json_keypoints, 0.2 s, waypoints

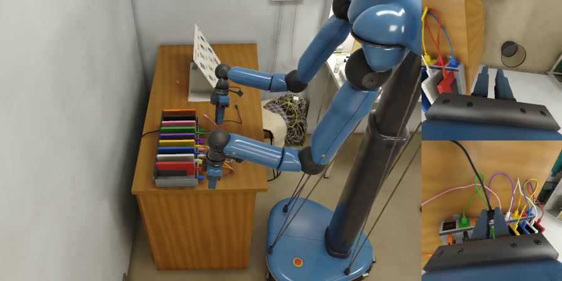R 532 -171 878, 2 40 -92, -48 81 34, 15. L 497 226 900, 10 1 -99, -12 99 -1, 18. Base. Camera 342 1067 1915, 13 -72 -68, -99 -17 -1
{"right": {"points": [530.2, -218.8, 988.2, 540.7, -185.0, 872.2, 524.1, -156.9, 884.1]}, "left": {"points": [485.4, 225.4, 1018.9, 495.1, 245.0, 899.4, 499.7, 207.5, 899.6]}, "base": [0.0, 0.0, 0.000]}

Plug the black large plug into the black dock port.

{"right": {"points": [547.3, -230.9, 991.4, 562.6, -204.8, 874.8, 554.6, -186.8, 879.6]}, "left": {"points": [476.8, 247.3, 1020.6, 486.2, 267.4, 901.2, 490.9, 229.9, 901.3]}}
